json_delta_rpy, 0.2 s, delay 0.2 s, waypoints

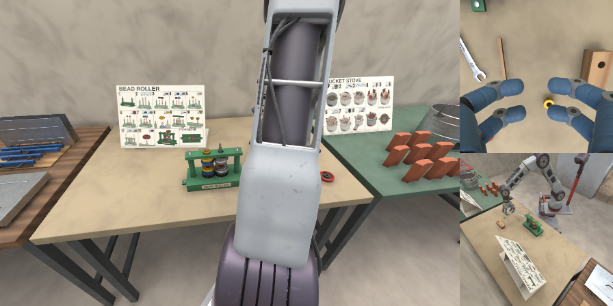R 516 -525 117, 0 0 -100, 68 -73 0, 26, tips 18 -21 131, 18 21 131, -18 21 131, -18 -21 131. Head -56 37. Camera 283 118 530, 45 -66 -60, -82 -57 0

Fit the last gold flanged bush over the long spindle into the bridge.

{"arm": {"position": {"x": -35.0, "y": -72.6, "z": -50.0}, "rotation": {"roll": -0.3, "pitch": 0.5, "yaw": -0.5}, "thumb": {"thumb_x": 0.0, "thumb_y": -0.1, "thumb_z": 0.0}, "index": {"index_x": 0.0, "index_y": 0.2, "index_z": 0.2}, "middle": {"middle_x": 0.0, "middle_y": -0.2, "middle_z": 0.1}, "ring": {"ring_x": 0.0, "ring_y": -0.3, "ring_z": 0.1}}, "head": {"pan": 0.1, "tilt": 0.0}}
